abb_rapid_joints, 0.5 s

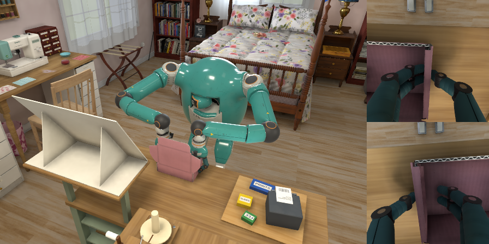R joints 90 48 -64 104 78 -90 -15, 476 -85 19, 0 3 -100, 2 100 3, 36, tips 0 -28 145, 12 25 147, -12 25 147. L joints 90 47 -64 105 78 -94 -16, 472 86 25, 0 2 -100, 2 100 2, 5, tips 0 10 145, 12 -12 144, -12 -12 144. Torso joints 403. Base. Camera 1393 394 884, -79 -33 -52, -39 92 1
T_ROB_R: MoveAbsJ [89.8,48.2,-64.4,104.1,78.1,-90.1,-14.8], vmax, fine, tool0;
T_ROB_R: g_MoveTo 35.8;
T_ROB_R: Set_thumb [0.0,-27.6,145.3];
T_ROB_R: Set_index [11.5,25.4,146.7];
T_ROB_R: Set_middle [-11.5,25.3,146.6];
T_ROB_L: MoveAbsJ [90.5,46.9,-64.0,104.5,77.6,-93.8,-15.9], vmax, fine, tool0;
T_ROB_L: g_MoveTo 4.7;
T_ROB_L: Set_thumb [0.0,9.6,144.7];
T_ROB_L: Set_index [11.5,-12.3,144.3];
T_ROB_L: Set_middle [-11.5,-12.1,144.2];
Set_torso [402.8];
Set_base [0.0,0.0,0.0];

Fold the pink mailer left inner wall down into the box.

T_ROB_R: MoveAbsJ [89.7,47.8,-64.9,103.8,77.7,-90.1,-14.8], vmax, fine, tool0;
T_ROB_R: g_MoveTo 39.8;
T_ROB_R: Set_thumb [0.0,-27.8,145.2];
T_ROB_R: Set_index [11.5,28.5,147.8];
T_ROB_R: Set_middle [-11.5,30.0,148.2];
T_ROB_L: MoveAbsJ [95.3,40.2,-69.2,99.7,75.8,-102.0,-12.6], vmax, fine, tool0;
T_ROB_L: g_MoveTo 0.0;
T_ROB_L: Set_thumb [0.0,-3.7,138.3];
T_ROB_L: Set_index [11.5,-7.8,143.1];
T_ROB_L: Set_middle [-11.5,-8.0,143.2];
Set_base [0.0,0.1,0.0];
